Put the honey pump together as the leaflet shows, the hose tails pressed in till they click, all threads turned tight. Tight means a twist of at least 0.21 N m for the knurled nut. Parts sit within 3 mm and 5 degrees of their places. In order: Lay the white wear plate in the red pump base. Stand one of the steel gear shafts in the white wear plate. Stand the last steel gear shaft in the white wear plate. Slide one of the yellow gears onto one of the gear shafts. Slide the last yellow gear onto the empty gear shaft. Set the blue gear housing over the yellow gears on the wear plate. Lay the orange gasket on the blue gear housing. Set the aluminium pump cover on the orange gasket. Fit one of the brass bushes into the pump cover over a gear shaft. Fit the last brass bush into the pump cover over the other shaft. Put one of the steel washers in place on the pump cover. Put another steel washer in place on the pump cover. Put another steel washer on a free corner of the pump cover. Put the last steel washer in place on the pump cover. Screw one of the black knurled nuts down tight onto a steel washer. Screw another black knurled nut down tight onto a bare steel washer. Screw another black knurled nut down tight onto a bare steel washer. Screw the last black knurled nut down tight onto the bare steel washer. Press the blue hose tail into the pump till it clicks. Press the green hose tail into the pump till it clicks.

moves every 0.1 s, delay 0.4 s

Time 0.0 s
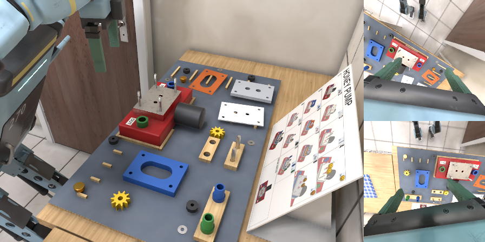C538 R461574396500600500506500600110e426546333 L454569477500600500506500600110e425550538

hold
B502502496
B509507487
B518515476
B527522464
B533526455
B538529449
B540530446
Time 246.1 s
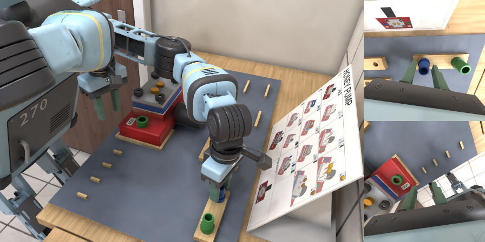C538 R452621407499600500432499426038e444546333 L523647362500600500439500420039e494592434

hold
hold
hold
L500500500500500500493
hold
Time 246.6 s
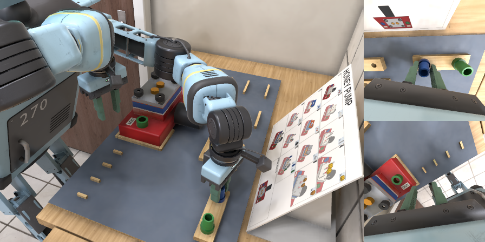C538 R452621407499600500432499426038e444546333 L524647362500600500440500420024e494592434

hold
L500498500
L500489500
L500478501
L499472503500499500500e503483504
R501499499500499500500 L497470508500496501500e506482510
R506497494500496500500 L494470521500492501500
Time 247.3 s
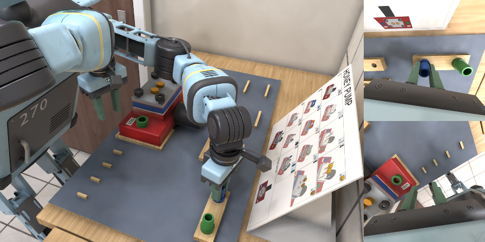C538 R452621407499600500432499426038e444546333 L523647362500600500440500420023e494592434

R513494487500491500500 L491472535500488500500
R522496478500486500500 L489474543500486500500
R527500472500483500500 L487476546501486501500
R529502469500482500500 L487477547501485501500
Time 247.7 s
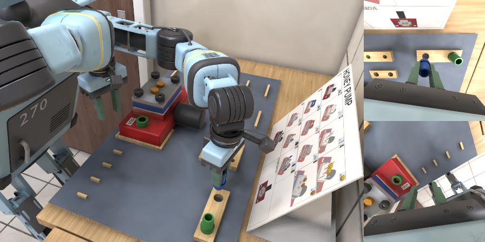C538 R453621406499600500433500425038e444546333 L523634365500600500443500418023e495586436

R530503469500482500500 L486478548500485501500e508490549
R529505470500482500500 L486479549500485500500e504483550
R529506470499482499500 L486481549501485500500e500482548
R530506469499482499500 L486481549501485501500e497486547
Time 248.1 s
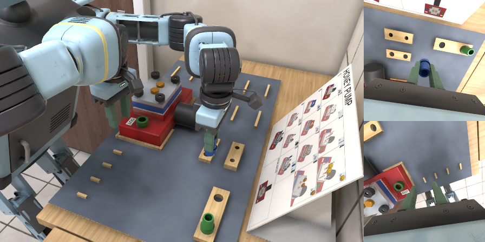C538 R463620396499600500451500413038e442550325 L517623384500600500461500408023e503582456

R530507469500481500500 L486483550500485501500e494491548
R529508470500481500500 L486485550500485501500e491493549
R530508470500481499500 L486486551501485501500e487488548
R529509470500481500500 L486489551501485501500e483488550
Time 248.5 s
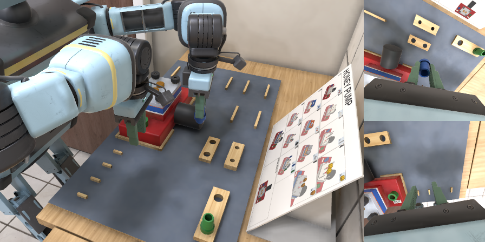C538 R476622383500600500476500403038e441557316 L511614405501600500483500402023e505576478

R529508470499482500500 L486490551500485500500e480494550
R529509471499482500500 L485493551500485501500e478501548
R529510471500482499500 L485496552500485501500e474505548
R529511470500481499500 L486500552500485500500e470507547
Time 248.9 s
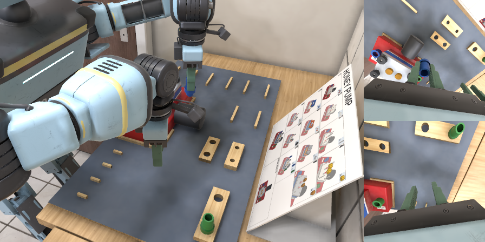C538 R489625370499600500505501400038e440563311 L505608427500600500505500400023e501572499

R528512470500481500500 L486507551501485500500
R528513471500482500500 L486516549501485501500
R527513473500483499500 L487524544500485501500
R520514480499485499500 L490535534500485500500
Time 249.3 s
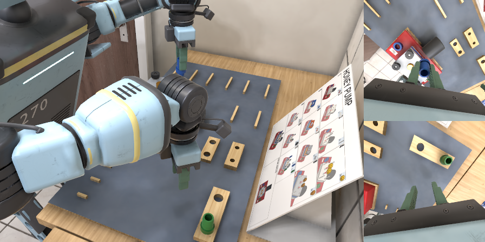C538 R502630356499600500532500405038e440569310 L499605449500600500528500404023e491571520

R513513487499489500500 L493542524500486500500
R507507493 L496538513500489500500
L499528505500493500500
R500500500500499499500 L500515501
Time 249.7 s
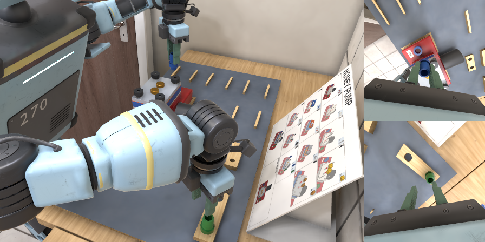C538 R513635344499600500555501417038e443575312 L493614469500600500549500413023e475578539

L500504500500499500500
hold
hold
hold
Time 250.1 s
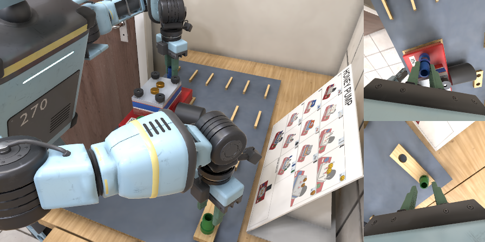C538 R516638342499600500561500421038e445577314 L491628474500600500561500421023e466583546

hold
L501502500
L501504500
L500506500
L500506500
L500508500
